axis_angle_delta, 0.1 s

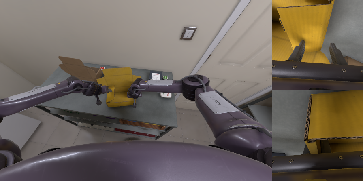R 553 7 22, 46 0 -89, -8 100 -4, 11. L 534 229 112, 49 -16 -86, -9 97 -23, 57. Base. Head -1 55. Camera 127 1 707, 57 -1 -82, -1 -100 0

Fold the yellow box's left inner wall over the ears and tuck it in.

right position: 0.0 0.1 -0.4; rotation: -0.50 -0.86 0.01 1.1; gripper: 0.9
left position: 0.1 -1.6 -1.7; rotation: 0.99 0.11 -0.05 4.8; gripper: 5.7
base: 0.0 0.0 0.0
head: 0.1 0.0
